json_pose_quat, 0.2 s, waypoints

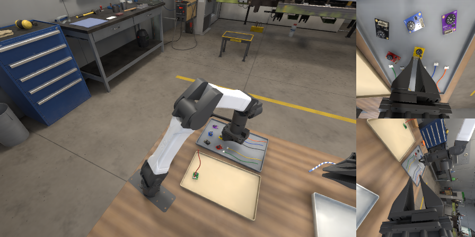R 383 -164 170, -5 91 -41, 22 41 89, 19. L 447 181 21, 0 -5 -100, 99 -14 1, 12. Camera -95 50 649, 57 43 -70, 61 -80 0
{"right": {"position": [0.383, -0.164, 0.170], "rotation": [0.082, -0.077, -0.835, -0.538], "gripper": 0.019}, "left": {"position": [0.447, 0.181, 0.021], "rotation": [0.018, 0.756, 0.654, -0.014], "gripper": 0.012}}

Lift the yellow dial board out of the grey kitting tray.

{"right": {"rotation": [0.079, -0.072, -0.836, -0.539]}, "left": {"position": [0.444, 0.178, 0.038], "rotation": [0.013, 0.763, 0.646, -0.019], "gripper": 0.009}}
